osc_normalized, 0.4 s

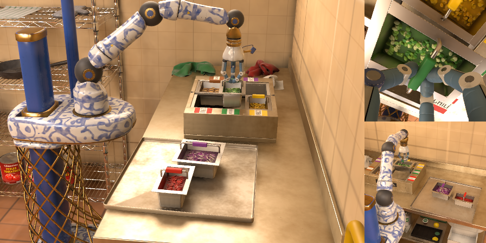R 631 116 210, 0 4 -100, 1 -100 -4, 8, tips 0 -18 147, 6 6 143, -6 6 143. Base. Camera 678 -1725 814, -13 91 -40, 99 14 -1

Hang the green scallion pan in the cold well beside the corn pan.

[-0.003, 0.001, -0.301, 0.000, 0.000, 0.000, 1.00, 0.000, 0.000, 0.000, 0.007, -0.006, 0.004, -0.007, -0.008, 0.003, 0.000, 0.000, 0.000]
